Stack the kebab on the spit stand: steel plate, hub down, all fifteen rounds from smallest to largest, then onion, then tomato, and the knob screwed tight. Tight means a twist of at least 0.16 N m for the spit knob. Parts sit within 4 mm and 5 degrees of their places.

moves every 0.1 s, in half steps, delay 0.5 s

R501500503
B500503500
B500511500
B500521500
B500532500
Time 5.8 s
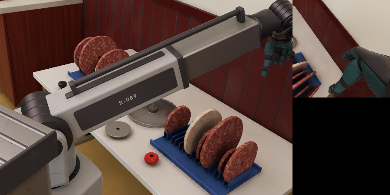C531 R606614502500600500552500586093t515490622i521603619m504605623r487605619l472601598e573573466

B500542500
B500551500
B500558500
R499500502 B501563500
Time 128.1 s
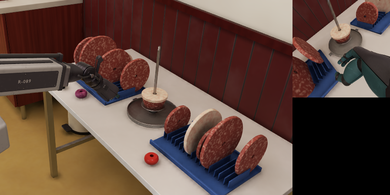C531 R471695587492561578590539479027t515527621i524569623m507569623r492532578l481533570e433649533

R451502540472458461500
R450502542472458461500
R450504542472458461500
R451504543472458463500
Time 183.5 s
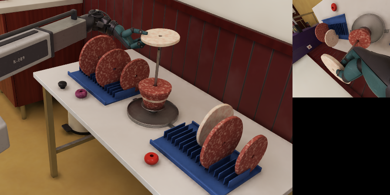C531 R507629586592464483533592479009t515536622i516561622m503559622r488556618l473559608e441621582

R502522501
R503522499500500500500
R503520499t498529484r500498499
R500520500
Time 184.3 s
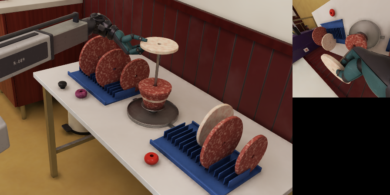C531 R507637588594471483524594475009t514536622i516561622m503559622r488556618l473559608e442625584

R502590501503502508500i503478492m501492496
R502582501503504515500
R502568501505504521500
R502552501504502518500
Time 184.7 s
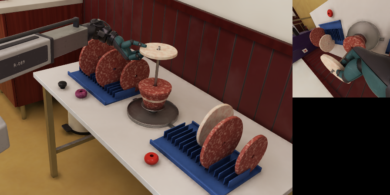C531 R506643588594471483524594475009t514536622i516561622m503559622r487556618l473559608e442631584

R500536500
R500520500503500504500
hold
Rm501493498
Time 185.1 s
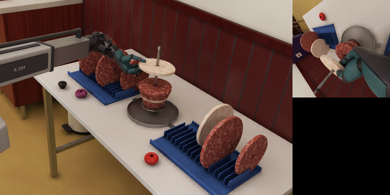C531 R507663588596479481517596477009t513536622i516560622m503559622r487556618l473559608e443643585

hold
R499500502499502502500t499523489i504482494m501494498
R496506503502502510500t499508497i502494499m500498499r500499500
R495514502503504520500t500499500i499500500m500500499r500501500
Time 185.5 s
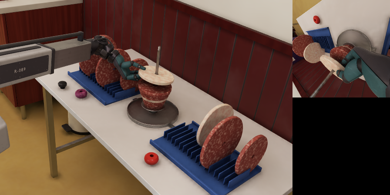C531 R507670588597485480511597478009t513536622i516560622m503559622r487556618l473559608e445647586

R490516502506506528500i497501500m500501500l500501500
R488514505510508534500t500499500r500501500l500502500
R488508505510506534500i499501500m500501500r500501500
R489504504507506530500t500497500i499503500m500503500r500503500l500505500
R487504504503504520500t500492500i500508500m500507500r500508500l500510500
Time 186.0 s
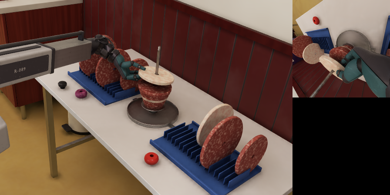C531 R507671588597489479507598479010t513535622i519560622m504560622r487557618l473559608e445646586

R482506504t501493500i502510500r500509501
R479512505i505509499r500507501
R480512503i505506499m501500500r500504501
R479508505t501500500i504501500l500501500
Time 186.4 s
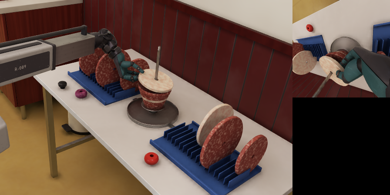C531 R504675589596511475485598485013t513534622i516563622m503561622r487558618l473561608e449639587

R476500503503502499500t501500500i501497501
R472488493513512497500i500495501
R474474480525524495500i500495500
R491466464536536491500i500496500
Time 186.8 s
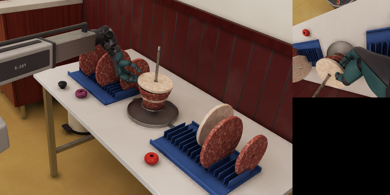C531 R500676590594520474476596486029t514527622i518573622m503569623r487567619l473570608e449637588

R508462453543544490500
R524464447546546490500
R534466446546546490500
R545470442544546489500
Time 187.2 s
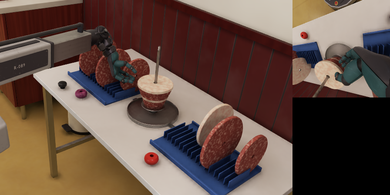C531 R495676589594520471477597491029t515527622i521572623m504568623r487568620l473571608e444637588

R550472440543546490500
R556476439543546490500
R562478435544548489500
R567480435542548488500
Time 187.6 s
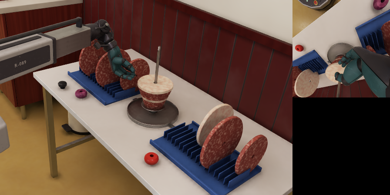C531 R495669580584526452485596525027t515527622i521569623m504568623r487568620l473571608e447628579

R570482432540546487500
R573482432542548488500
R573482432542548488500
R573482432539548489500
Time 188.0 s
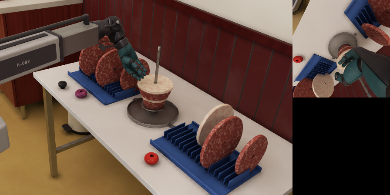C531 R505664567566539436506582556027t515527622i521569623m504568623r487568620l473571608e457620565

R571482431539548489500
R571482431539546489500
R571482431542546488500
R571482431542548488500
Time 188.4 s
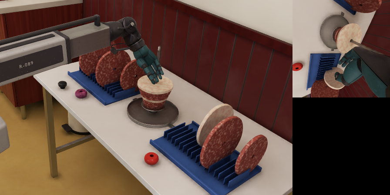C531 R517661554549553431531564571027t515527622i521569623m504568623r487568620l473571608e471615550

R571482431541548490500
R572482429541548490500
R572482429539548489500
R572482429541548490500
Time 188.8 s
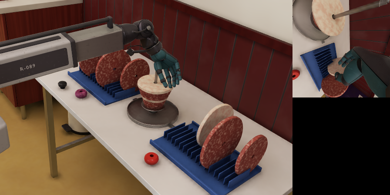C531 R533657538527573437564535568027t515527622i521569623m504568623r487568620l473571608e484610535

R572484429541548490500
R569488430541548490500
R568494432541548490500
R567500433541546490500
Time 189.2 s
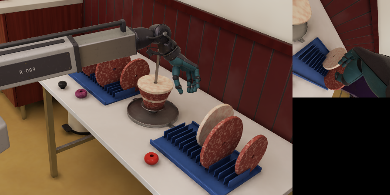C531 R548654524513589456587511548027t515527622i521569623m504568623r487568620l473571608e496607519

R567504433541546490500
R563512438542548492500
R561522441542548492500
R559534445542548492500
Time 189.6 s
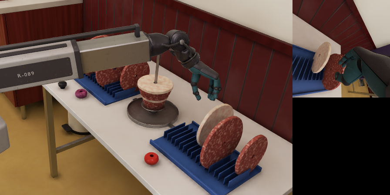C531 R563651509508598481599495515027t515527622i521569623m504568623r487568620l473571608e508605503

R557542450542548492500
R553550457542546492500
R547556461539544493500
R538552470534538495500
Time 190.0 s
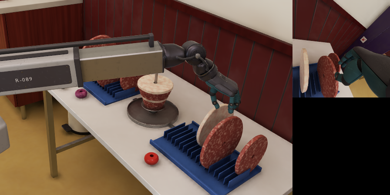C531 R577652496512599509597490478027t515527622i521569623m504568623r487568620l473571608e519607489

R526542480527528496500
R517532488520520497500
R510520494513514497500
R505508498
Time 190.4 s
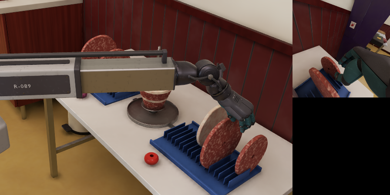C531 R590660486524591533584498445027t515527622i521569623m504568623r487568620l473571608e528617479

hold
R499500502
hold
hold
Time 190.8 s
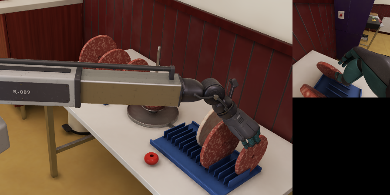C531 R597669481535582545570510429027t515527622i521569623m504568623r487568620l473571608e532626474

hold
R498500504
R497500505
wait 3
R509510509
